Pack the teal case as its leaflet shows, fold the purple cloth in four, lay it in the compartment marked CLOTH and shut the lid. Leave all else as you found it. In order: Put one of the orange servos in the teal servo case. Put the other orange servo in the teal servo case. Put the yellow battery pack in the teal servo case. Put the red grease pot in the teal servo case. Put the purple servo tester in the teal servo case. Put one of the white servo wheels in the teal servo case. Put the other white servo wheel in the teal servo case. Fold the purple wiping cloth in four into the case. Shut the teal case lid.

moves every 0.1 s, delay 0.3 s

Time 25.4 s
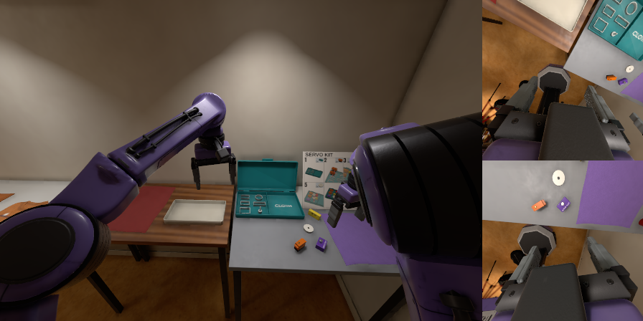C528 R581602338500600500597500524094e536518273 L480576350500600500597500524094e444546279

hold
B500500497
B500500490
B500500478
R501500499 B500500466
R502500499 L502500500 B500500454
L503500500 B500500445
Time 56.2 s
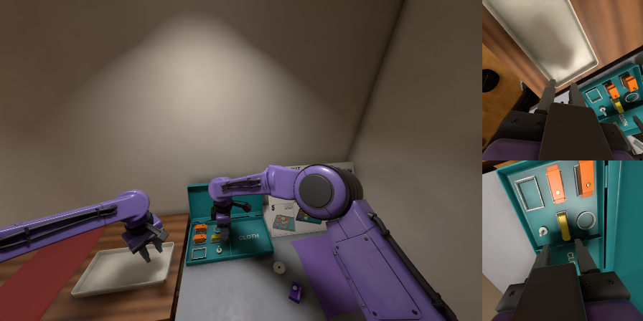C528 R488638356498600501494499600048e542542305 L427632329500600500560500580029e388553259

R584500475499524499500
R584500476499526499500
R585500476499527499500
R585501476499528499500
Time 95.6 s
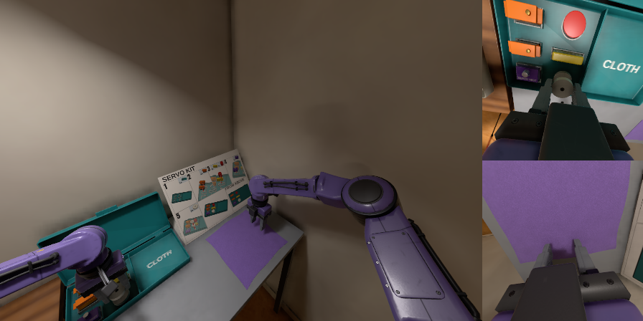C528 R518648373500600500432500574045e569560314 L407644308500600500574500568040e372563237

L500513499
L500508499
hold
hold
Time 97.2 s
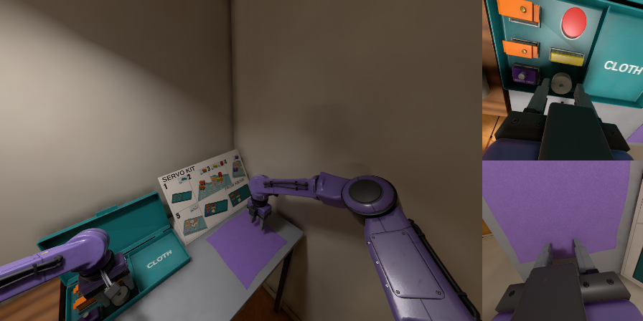C528 R518648373500600500432500574045e569560314 L409643309500600501575500567050e372562238

L570496534500535500500e536494557
L571499533500538499500e539499555
L569500532500539499500e540504551
L567500531500540499500e542507547
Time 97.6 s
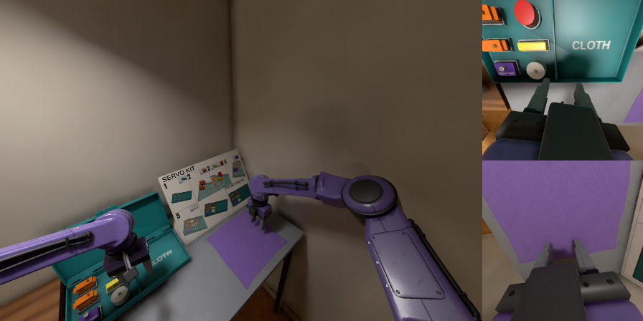C528 R518648373500600500432500574045e569560314 L427637318499600499590501543050e381557253

L566501531501540499500e543512544
L565501531501540499500e545513540
L566501531501540499500e548517538
L566500532501540499500e553519536
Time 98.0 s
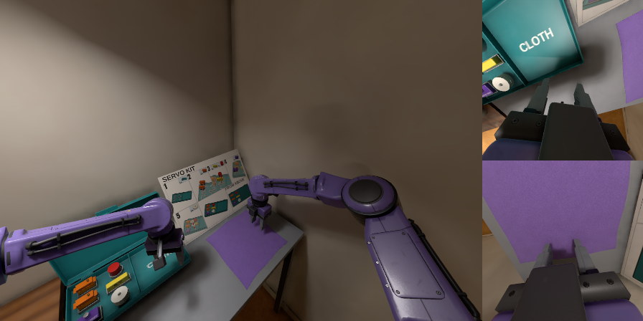C528 R518648373500600500432500574045e569560314 L448637328499600499600501502050e394558269

L569500533501539499500e559522534
L571501534501538500500e565524530
L569506532501534500500e568526525
L562514529501529500500e568529520
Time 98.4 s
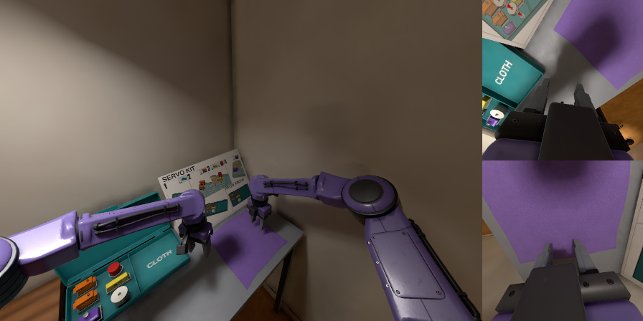C528 R518648373500600500432500574045e569560314 L469637338500600499592500460050e411564281

L546525522501522500500
L529532514501515499500
L513529507
L504520504
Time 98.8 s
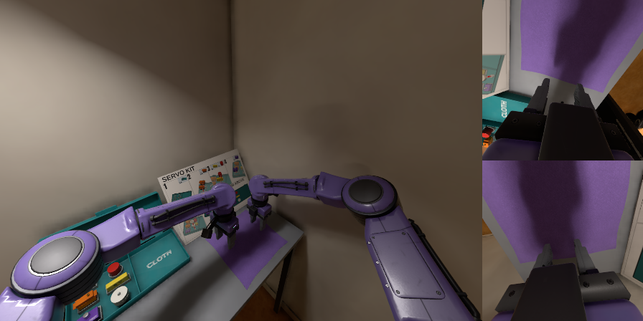C528 R518648373500600500432500574045e569560314 L489640347499600499573499432050e432572288

hold
hold
hold
hold
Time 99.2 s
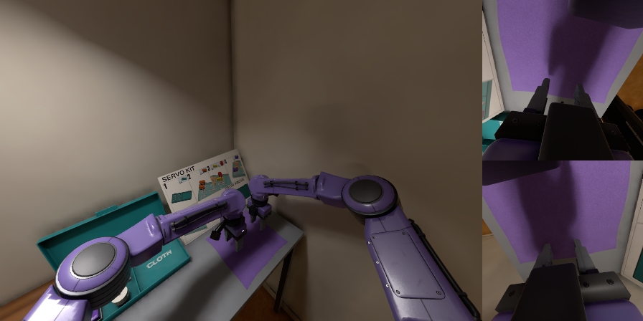C528 R518648373500600500432500574045e569560314 L493647349500600499568499427050e437577288

R500510500 L499510500501500501494
R500519500 L499520500
R500526500 L499526499
R500524501 L500525500
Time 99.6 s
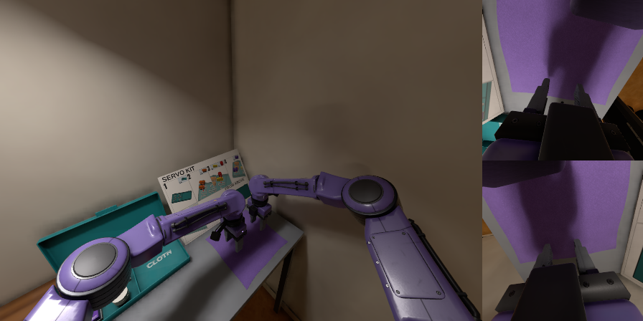C528 R518648373500600500432500574045e569560314 L492648349500600500568500427044e436578288

R500517500 L500517500
hold
hold
hold
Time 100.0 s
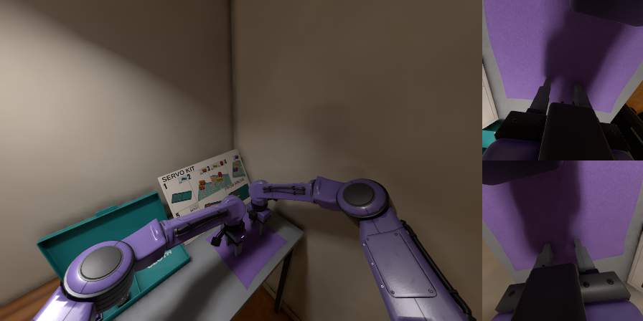C528 R518655373500600500432500574045e568564315 L492656349499600500568501427044e437581288

hold
R500502500500500500497 L499502500500500500497
Le499505499
R500502500500500500497
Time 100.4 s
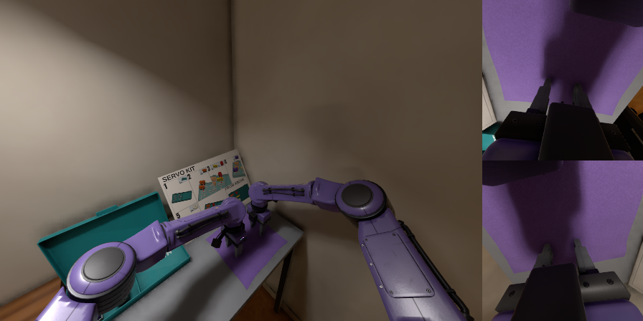C528 R518656373500600500432500574045e568564316 L492656349500600500568500427044e438581289

L500502500500500500497
R500502500500500500497
L500502500500500500497
R500502500500500500497
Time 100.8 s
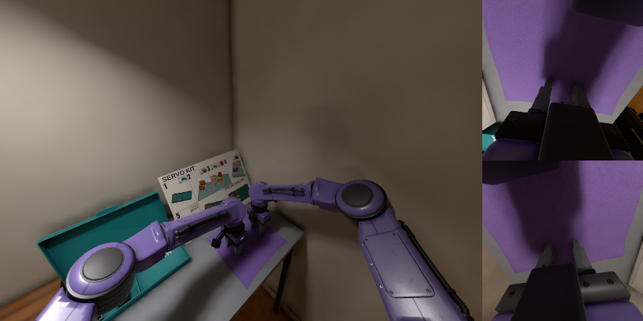C528 R518656373500600500432500574039e568564316 L492656349500600500568500427039e437582289

L499502501500500501497
R499502501500500500497
L499502501500500501497
R500502501500500500497 L499502501500500500500
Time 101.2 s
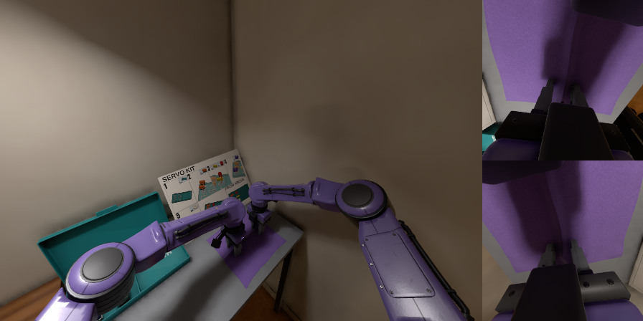C528 R518656373500600500432500574033e568564316 L492656349500600500568500427033e437582289

L499502500500500500497
R500502500500500500497
L500502500500500500497
R500502500500500500497
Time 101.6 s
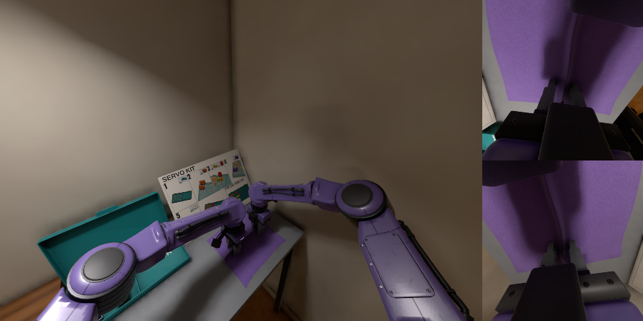C528 R518656373500600500432500574027e568564316 L492656349500600500568500427027e437582289

L500502501500500500497
R500502500499500500497
L500502501500500500497
R500502500500500500497
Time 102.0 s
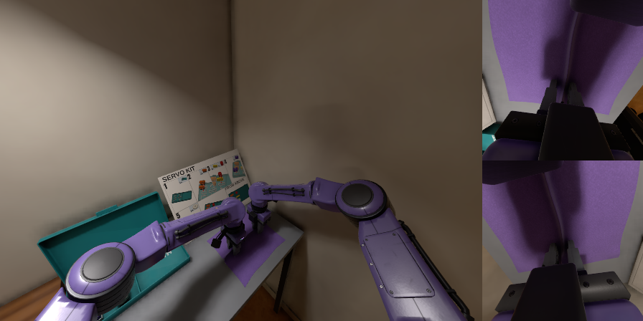C528 R518656373500600500432500574022e568564316 L492656349500600500568500427021e437582289

L500502500500500500497
R500502501500500500497
L499502500500501500497
R500502501500500500497
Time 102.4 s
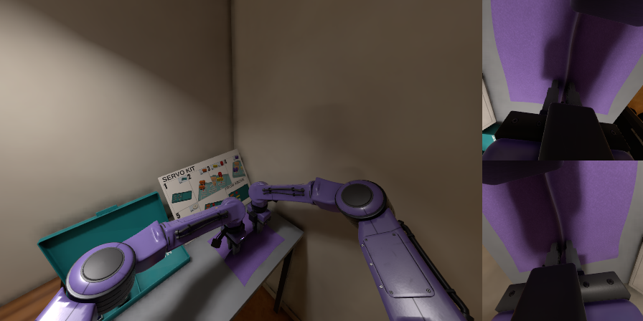C528 R518656373500600500432500573016e568564316 L492656349500600500568500427016e437582289

L499502501500500500497
R500502500500500500497
L500502500500500501497
R500502500499500500497
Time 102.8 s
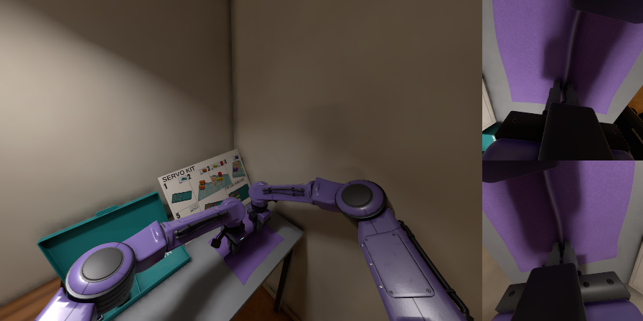C528 R518656373500600500432500573010e568564316 L492656349500600501568500426010e437582289

L500502500500500501497
L500502501500500500500
hold
hold
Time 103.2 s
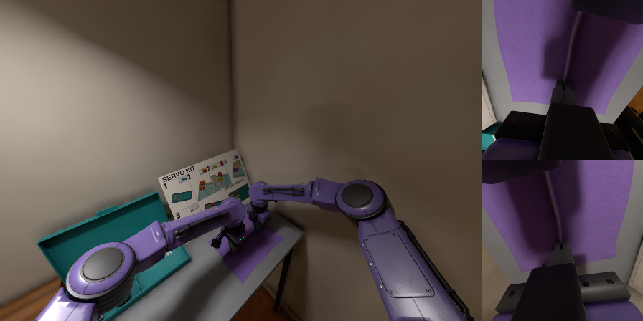C528 R518656373500600500432500574002e568564316 L492656349499600501568501427002e437581289

R500502500500500500508
L500502500500500500508
hold
hold
hold
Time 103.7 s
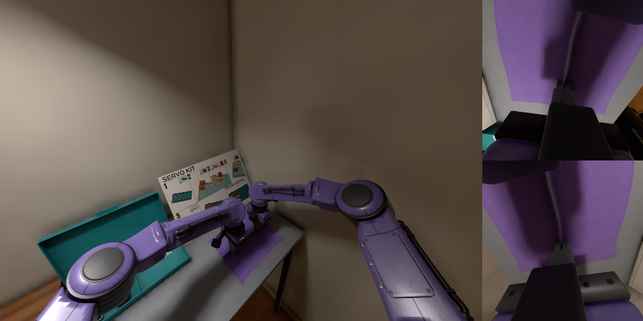C528 R518656373500600500432500574002e568564316 L492656349500600501568501427002e437581289

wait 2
R500495500 L500495500
R500487500 L500487500
R500475500 L500475500e496489500
R499464500 L500464500e496486500
R499455499 L500456499
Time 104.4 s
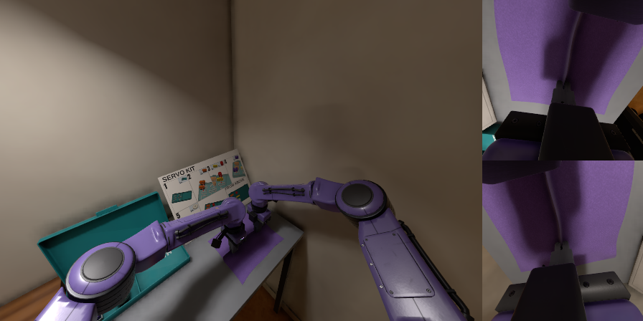C528 R518655373500600500432500573002e568563316 L492655349500600501568501427002e437581289

R499452499e506481492 L500452499
R500452499499500499500e504481492 L499452499499500500500
R499454498499501499500e502483493 L498454498499499499500
R497458497499503498500 L496459497498498499500
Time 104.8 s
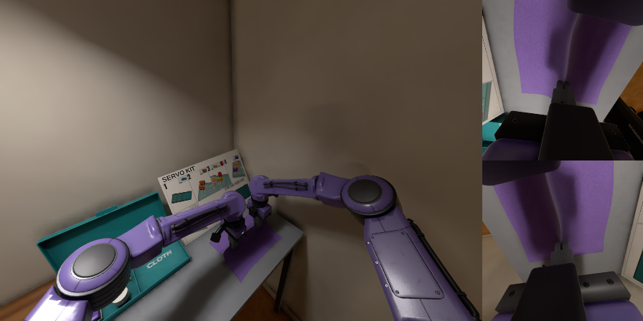C528 R518645373500600500432500573002e570557313 L492645349500600501568501427002e435575288

R495463495498505498500 L495464496498497498500
R493471493497508497500 L492471494497494497500
R491478491495513496500 L490478493496491496500
R488484488493519495500 L487484491494486494500
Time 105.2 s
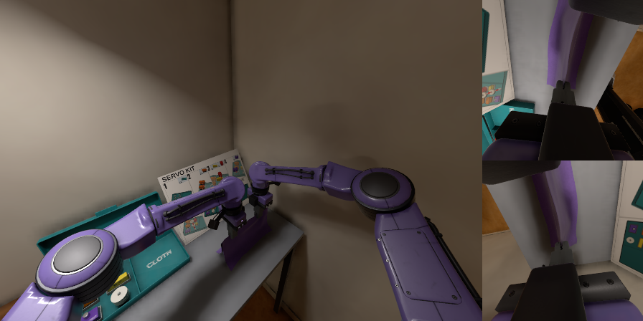C528 R518630372500600499433501575002e570551311 L492630348500600500569500427002e434568287

R484488485491525495500 L484487490493481492500
R481490483490529495500 L482490488493477491500
R479491481490532495500 L481491488494475490500e464496492
R477492480490533496500 L481492488494474490500
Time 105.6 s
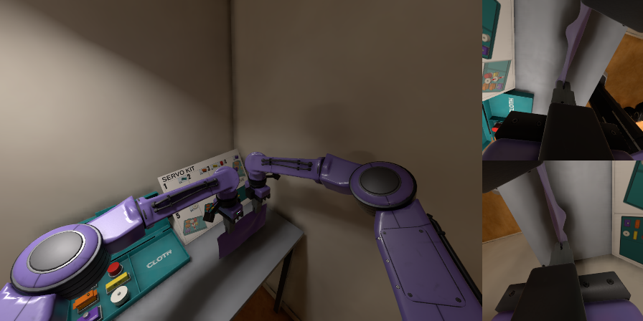C528 R515623369504600494445507583002e564548310 L489623346505600496576493435002e428564286

R476494480490534497500 L481493489495474490500
R474495479489534499500 L481495490496473490500
R472496479489535500500 L481496491497472490500
R471497479489536501500e493501500 L482496492497472489500e461499482
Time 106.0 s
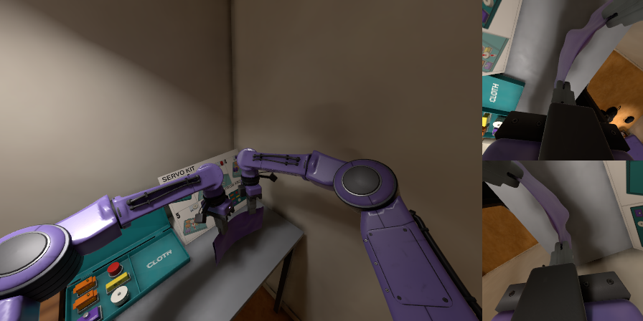C528 R508620363505598481477519595002e556547310 L483620342517598493589481458002e417563283

R470497480490536502500 L483497494498472489500e463499480
R470498481490536503500 L484498495499472489500e465501480
R470499482491535504500 L486499497500472490500e468499479
R470500482491534504500 L488499498501472491500e471499479
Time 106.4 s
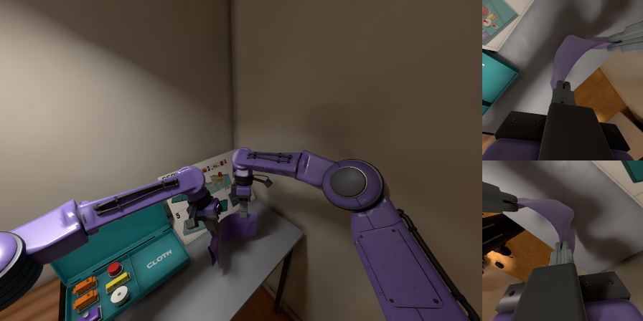C528 R500619357496595470514530594002e553547309 L477619340530595497595470487002e405562277

R470500483492533505500 L489499500502473491500
R471500485493531505500 L491499501502474492500
R473499487494529505500 L492500502502476492500
R475499489495525505500 L493500503502479494500
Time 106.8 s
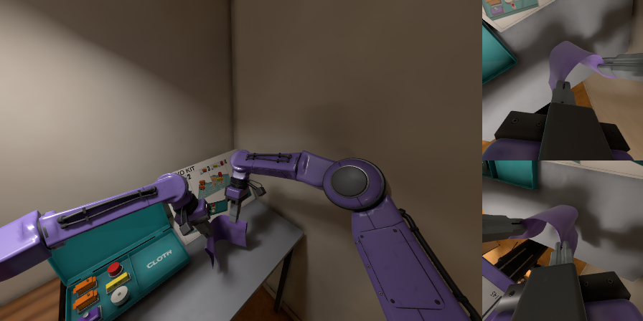C528 R490619351480592465546540579002e554545308 L473619339539592508590460516002e395561271

R478500491496522505500 L495500504502482495500
R480500493497518504500 L496500505502485496500
R482500495498515503500 L497500506502488496500
R487500497 L499500504502492497500
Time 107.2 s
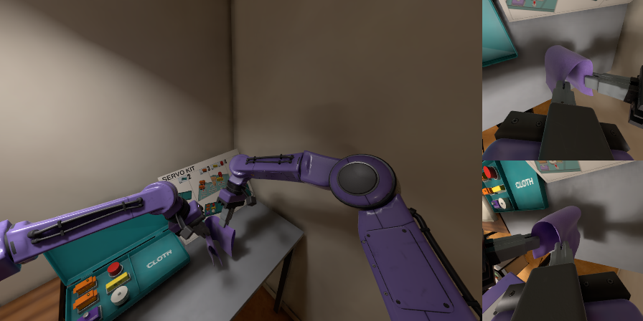C528 R481619347465588468565548559002e555542307 L470619340543588520580452537002e391559266

hold
R497500499500502501500 L500500501
hold
hold
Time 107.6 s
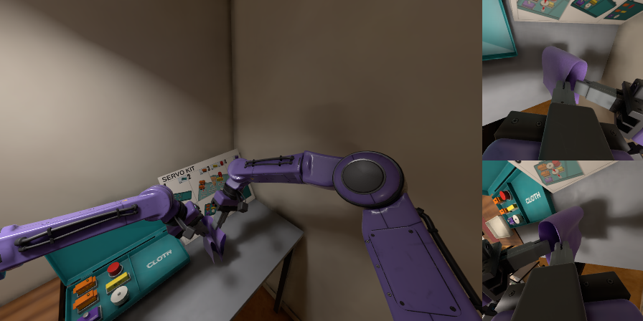C528 R476619346458586472572551547002e555541306 L469619341543586528573449546002e390558264

hold
hold
hold
hold
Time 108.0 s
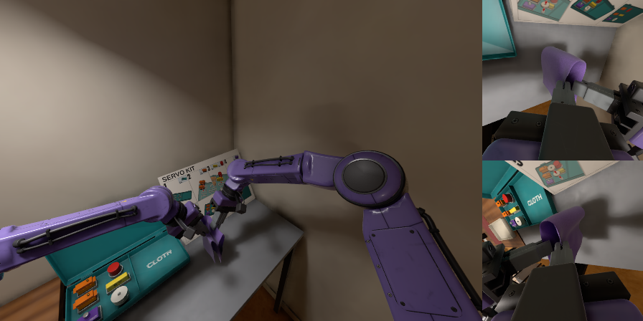C528 R476619345457586472572551546002e555541306 L469619341543586528572448546002e390558264

hold
hold
B500500506
B500500521
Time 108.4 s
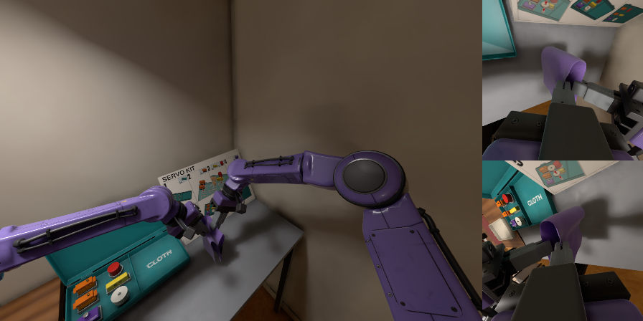C528 R476619345457586472572551546002e555541306 L469619341543586528572448546002e390558264

R499500500 L499499499 B500500540
B500500553
B500500555
L498500499 B500500545
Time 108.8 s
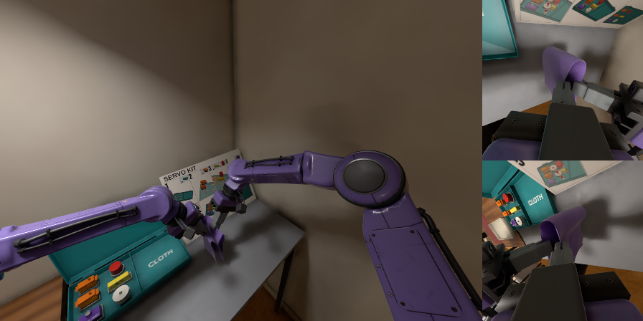C528 R475619345456586472572552546002e553541306 L469619341543586528572449546002e388558262

B500500526
L502500500
R503500501 L503500501
hold
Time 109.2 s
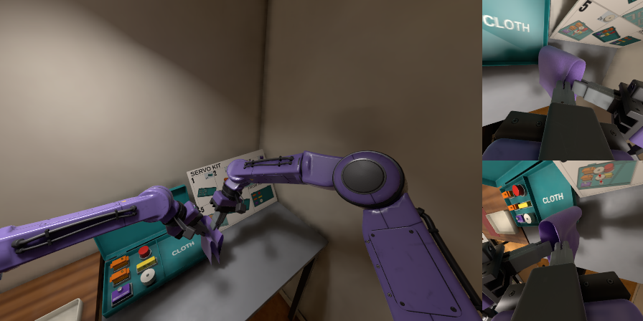C528 R476619346457586472572551546002e555541306 L469619341544585528572448546002e390558264

hold
hold
hold
L501500500
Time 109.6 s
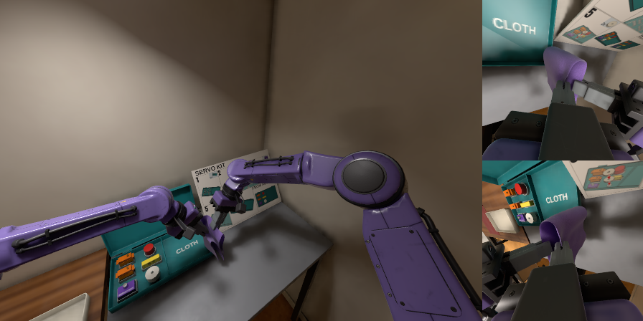C528 R475619346457586472572551546002e555541306 L469619341543586528572448546002e389558264

hold
hold
hold
hold
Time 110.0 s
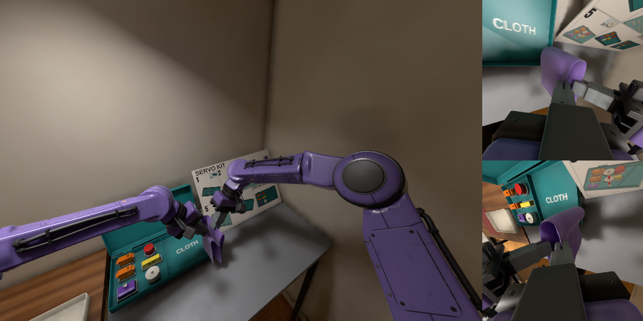C528 R476619346457586472572551546002e555541306 L469619341543586528572448546002e390558264

hold
hold
hold
hold
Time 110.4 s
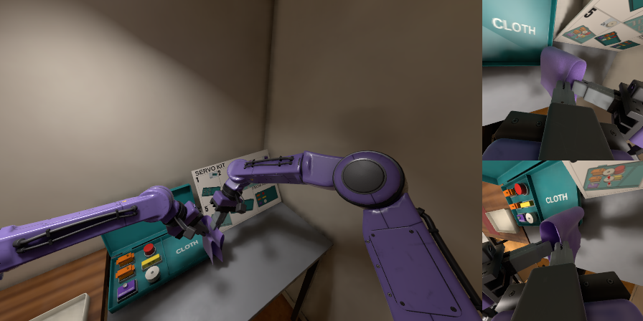C528 R476619346457586472572551546002e555541306 L469619341543586528572448546002e390558264

hold
hold
R492500512 L492500512
R484500523 L484500523
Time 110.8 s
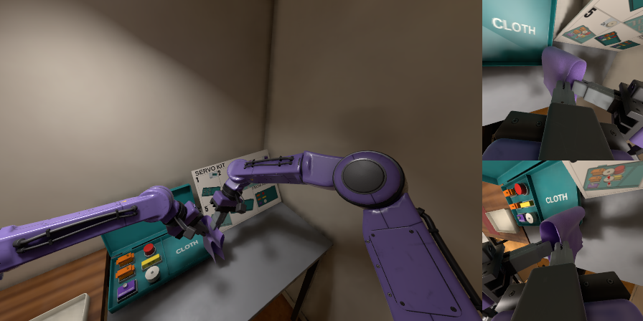C528 R476619346457586472572551546002e555541306 L469619341543586528572448546002e390558264

R477501532 L478501532
R476502533 L476502532
R479502528 L479502528
R483502521 L483502522500499500500e503511507
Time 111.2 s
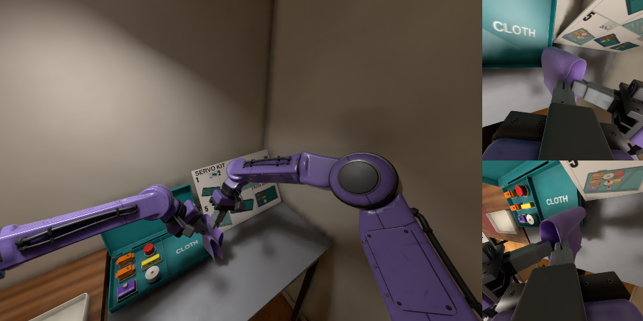C528 R473618350457586472572551546002e550545308 L467618345543586528572448546002e390560266

R485505515 L486505516
R486510510 L487510511
R486516507 L486516506
R487519502 L486519502
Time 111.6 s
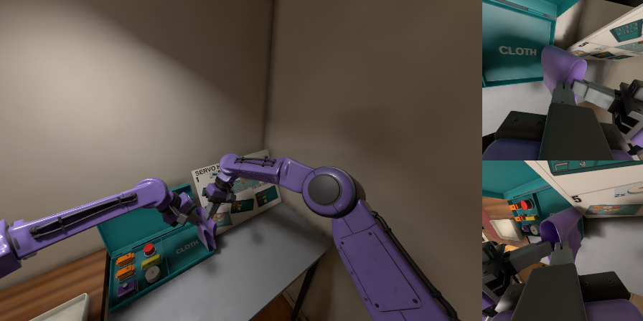C528 R467619358457586472572551546002e542553311 L460619354544586528572448546002e392563268

R487519498 L486520497
R487516494501500500500 L486519493
R486514491501500499500 L485519491501500499500
R484512490501500498500 L484519490
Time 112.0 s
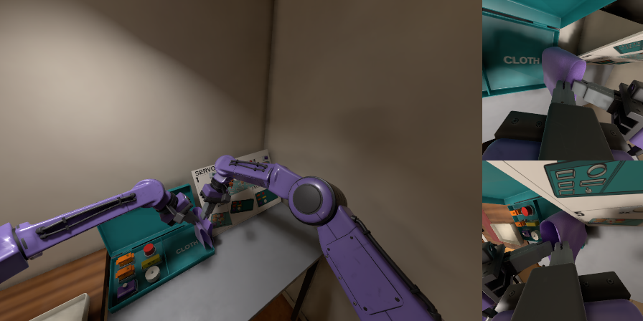C528 R462624360457586472572551546002e537559311 L456624356543586528572448547002e391566268

R484512489501500498500 L483520489
R483512489502500498500 L483520489500500499500
R483512489502500498500 L484522489500500499500e486513487
R483513489502500498500 L485523489501500498500e487516489
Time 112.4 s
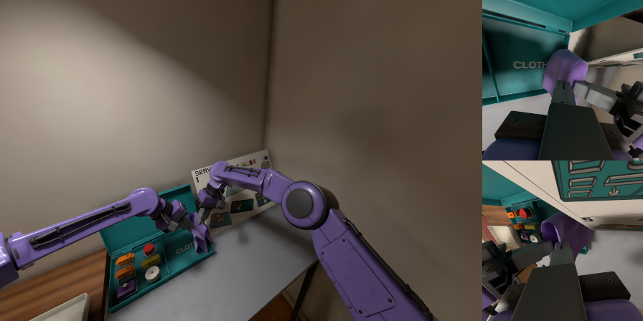C528 R458629358458587473573550547002e534560311 L451630353544585529571447546002e387568265

R482514488502500498500 L484524489e487517488
R480515487502500498500 L483525489
R478517486501500498500 L482526489501500499500
R477518485501500498500 L482527488
